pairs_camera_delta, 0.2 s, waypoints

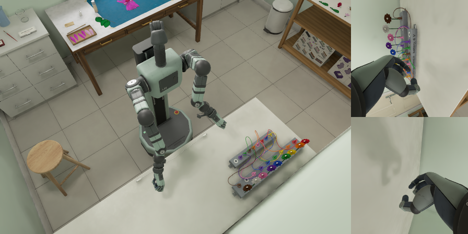R -123 434 1504, -50 72 48, 58 69 -43, 12, tips 14 22 91, 15 57 92, 5 37 63, -8 34 55. L 316 42 1642, 58 13 80, -45 -77 45, 13, tips 15 -22 91, 15 -57 92, 5 -37 62, -8 -34 55. Base. Camera 1570, -3 -50 -86

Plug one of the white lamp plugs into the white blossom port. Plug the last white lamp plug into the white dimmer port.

R: position x=+0 y=+0 z=+0 grip=+1 thumb thumb_x=+0 thumb_y=+0 thumb_z=+0 index index_x=+0 index_y=+0 index_z=+0 middle middle_x=+0 middle_y=+0 middle_z=+0 ring ring_x=+0 ring_y=+0 ring_z=+0 | L: position x=+0 y=+0 z=+0 rotation rx=+0.0 ry=-0.1 rz=+0.0 grip=+1 thumb thumb_x=+0 thumb_y=+0 thumb_z=+0 index index_x=+0 index_y=+0 index_z=+0 middle middle_x=+0 middle_y=+0 middle_z=-1 ring ring_x=+0 ring_y=+0 ring_z=+0 | base forward=-46 left=-32 turn_left=+0.0
